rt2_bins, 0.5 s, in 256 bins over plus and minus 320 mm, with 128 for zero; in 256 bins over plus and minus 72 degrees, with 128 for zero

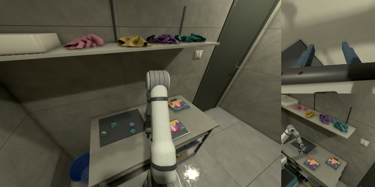R 434 -141 60, 0 0 -100, -87 49 0, 62. Base. Camera 5 116 824, 76 -32 -56, -39 -92 0

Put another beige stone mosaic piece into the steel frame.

0 152 177 128 128 128 94 111 128 128 128
